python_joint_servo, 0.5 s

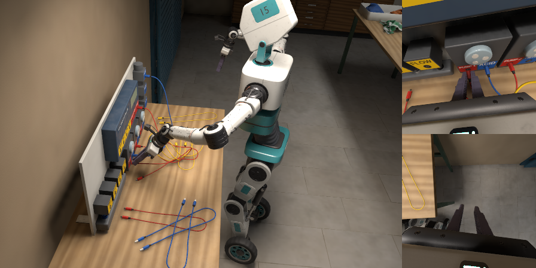R joints 132 90 -127 114 -92 81 -161, 414 -440 191, 25 3 -97, 10 -100 0, 32. L joints 83 81 -108 106 40 -43 69, 527 482 77, 62 18 -77, 28 -96 0, 12. Torso joints 390. Base. Camera -196 1679 1274, 25 -76 -59, -93 -35 6
right.servo_j([2.298, 1.565, -2.210, 1.991, -1.612, 1.413, -2.812])
right.gripper.move(0.032)
left.servo_j([1.443, 1.407, -1.889, 1.852, 0.702, -0.748, 1.206])
left.gripper.move(0.012)
torso.move(0.390)
base.move(0.000, 0.000, 0.000)

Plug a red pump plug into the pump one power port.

right.servo_j([2.296, 1.559, -2.212, 1.987, -1.609, 1.410, -2.811])
left.servo_j([1.437, 1.386, -1.884, 1.816, 0.693, -0.725, 1.206])
left.gripper.move(0.000)
